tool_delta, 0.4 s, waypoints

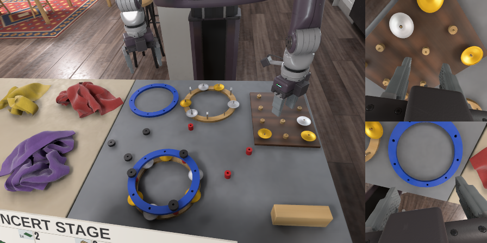R -181 441 734, 1 100 0, -95 1 -30, 94. L 266 520 541, -1 100 0, -86 0 -51, 49. Base. Camera 592, -7 71 70, 99 10 0

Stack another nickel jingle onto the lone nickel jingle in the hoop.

R500500500 L548450517501501500500 B500500500
